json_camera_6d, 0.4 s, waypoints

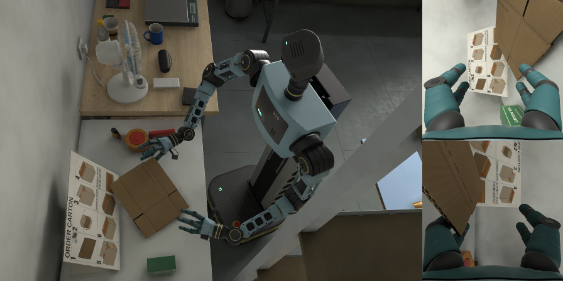R -298 69 1531, -82 46 -35, 8 -50 -86, 88, tips 18 -52 131, 19 52 131, -19 52 131, -19 -52 131. L -116 323 1403, -95 -27 14, -3 52 85, 88, tips 19 52 131, 19 -52 131, -19 -52 131, -19 52 131. Base. Camera 1489, 10 -51 -85
{"right": {"position": [-0.298, 0.069, 1.531], "rotation": [0.568, 0.735, -0.369, 0.085, -0.499, -0.863], "gripper": 0.088, "thumb": [0.018, -0.052, 0.131], "index": [0.019, 0.052, 0.131], "middle": [-0.019, 0.052, 0.131], "ring": [-0.019, -0.052, 0.131]}, "left": {"position": [-0.116, 0.323, 1.403], "rotation": [0.301, -0.809, 0.505, -0.026, 0.522, 0.852], "gripper": 0.088, "thumb": [0.019, 0.052, 0.131], "index": [0.019, -0.052, 0.131], "middle": [-0.019, -0.052, 0.131], "ring": [-0.019, 0.052, 0.131]}, "base": [0.000, 0.000, 0.000]}

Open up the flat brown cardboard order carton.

{"right": {"position": [-0.259, 0.074, 1.535], "rotation": [0.574, 0.729, -0.372, -0.012, -0.447, -0.895], "gripper": 0.088, "thumb": [0.018, -0.052, 0.131], "index": [0.019, 0.052, 0.131], "middle": [-0.019, 0.052, 0.131], "ring": [-0.019, -0.052, 0.131]}, "left": {"position": [-0.121, 0.335, 1.397], "rotation": [0.228, -0.858, 0.460, 0.291, 0.511, 0.809], "gripper": 0.088, "thumb": [0.019, 0.051, 0.131], "index": [0.019, -0.053, 0.132], "middle": [-0.019, -0.053, 0.132], "ring": [-0.019, 0.053, 0.131]}, "base": [0.000, 0.000, 0.000]}
